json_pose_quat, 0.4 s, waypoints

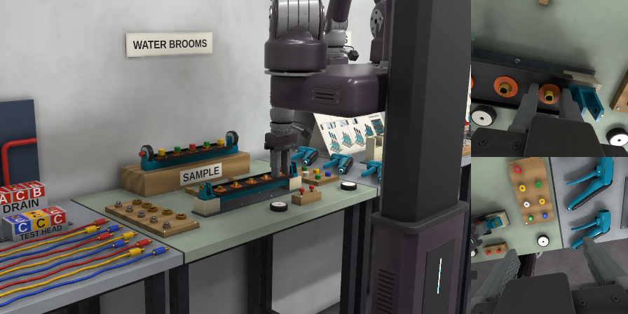R 377 -357 1076, 0 0 -100, 0 -100 0, 94. L 381 -125 864, 1 0 -100, 0 -100 0, 33. Base. Camera -739 1107 1298, 71 -66 -23, -68 -73 0
{"right": {"position": [0.377, -0.357, 1.076], "rotation": [0.001, -1.000, 0.000, 0.001], "gripper": 0.094}, "left": {"position": [0.381, -0.125, 0.864], "rotation": [0.001, 1.000, 0.000, 0.003], "gripper": 0.033}, "base": [0.000, 0.000, 0.000]}

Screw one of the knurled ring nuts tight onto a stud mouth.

{"left": {"position": [0.381, -0.125, 0.869], "rotation": [0.000, 1.000, 0.000, 0.003], "gripper": 0.047}}
